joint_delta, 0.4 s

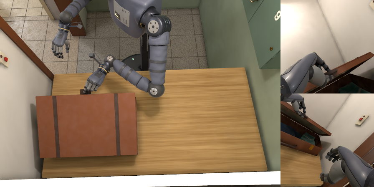R joints -8 40 -4 132 40 -49 6, 466 -201 212, 36 23 -90, 82 39 42, 50, tips 15 14 124, 21 79 125, 4 79 125, -13 80 121, -28 82 109. L joints 40 35 -77 123 -47 -95 98, 542 129 289, 85 7 -53, -48 -34 -81, 4, tips 16 -28 125, 17 -49 124, 7 -45 63, -10 -43 55, -22 -42 51. Torso joints 798. Base. Camera 619 666 1402, -24 -26 -94, -71 71 -2

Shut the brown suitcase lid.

R499499500503497499501501t500500500i500500500m500500500l500500500 L493503494502491501501496t504463484i505524487m500500500r500500500l500500500 B500500500
